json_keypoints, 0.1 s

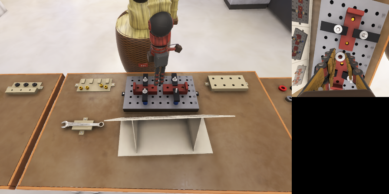R 444 86 149, 0 -1 -100, -97 -26 1, 24. Base. Camera 958 61 709, -59 -4 -81, -2 100 -4
{"arm": {"points": [444.6, 88.0, 268.8, 465.4, 92.1, 148.7, 423.1, 80.8, 148.9]}, "base": [0.0, 0.0, 0.000]}

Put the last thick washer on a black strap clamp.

{"arm": {"points": [456.3, 139.3, 267.7, 474.9, 144.6, 147.6, 436.9, 134.4, 147.7]}}
